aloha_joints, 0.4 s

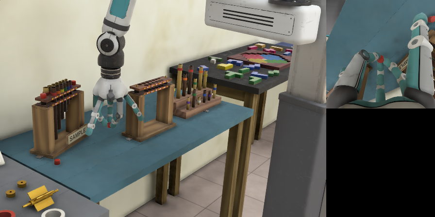R joints -38 67 97 -1 16 36, 447 305 712, 1 0 -100, 100 5 1, 12, tips 0 -14 146, 100 -33 140, 8 12 146, -8 11 146, -98 -32 141. Torso joints 770. Base. Camera -609 1001 1223, 71 -61 -34, -64 -77 5
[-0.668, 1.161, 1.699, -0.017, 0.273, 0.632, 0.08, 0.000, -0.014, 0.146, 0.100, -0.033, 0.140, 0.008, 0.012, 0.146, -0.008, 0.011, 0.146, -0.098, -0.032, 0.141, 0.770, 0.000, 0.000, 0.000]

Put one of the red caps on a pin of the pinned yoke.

[-0.576, 0.932, 1.883, 0.001, 0.325, 0.498, 0.00, 0.000, -0.004, 0.141, 0.100, -0.033, 0.140, 0.003, 0.004, 0.142, -0.003, 0.004, 0.142, -0.091, -0.030, 0.145, 0.770, 0.000, 0.000, 0.000]
